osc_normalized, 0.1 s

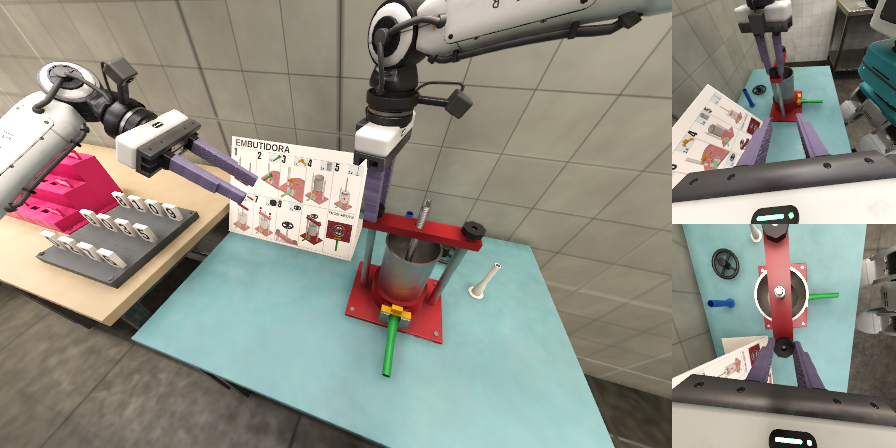R 494 -65 285, 0 0 -100, -88 47 0, 34. L 499 182 328, -7 -82 -57, -100 9 0, 45. Base. Camera 153 2 561, 73 2 -68, 3 -100 0

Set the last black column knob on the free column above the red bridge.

[0.000, 0.000, 0.000, 0.000, 0.000, -0.004, 0.16, 0.000, 0.000, 0.000, 0.000, 0.000, 0.000, 0.30, 0.000, 0.000, 0.000]
